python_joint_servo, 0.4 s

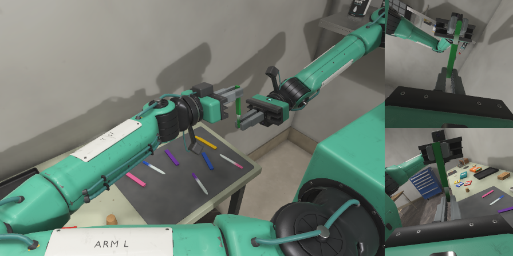R joints 105 45 -122 133 -114 -18 31, 397 24 214, -3 100 -9, 96 0 -27, 8. L joints 97 62 -99 133 12 20 93, 421 43 305, 0 -100 0, 97 0 -26, 12. Torso joints 553. Camera 16 495 684, 60 -48 -64, -60 -80 5
right.servo_j([1.839, 0.789, -2.130, 2.323, -1.989, -0.316, 0.549])
right.gripper.move(0.008)
left.servo_j([1.701, 1.074, -1.728, 2.313, 0.208, 0.344, 1.628])
left.gripper.move(0.012)
torso.move(0.553)

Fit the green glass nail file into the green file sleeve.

right.servo_j([1.912, 0.785, -2.139, 2.318, -2.000, -0.332, 0.625])
right.gripper.move(0.000)
left.servo_j([1.698, 1.073, -1.728, 2.313, 0.208, 0.344, 1.627])
left.gripper.move(0.000)
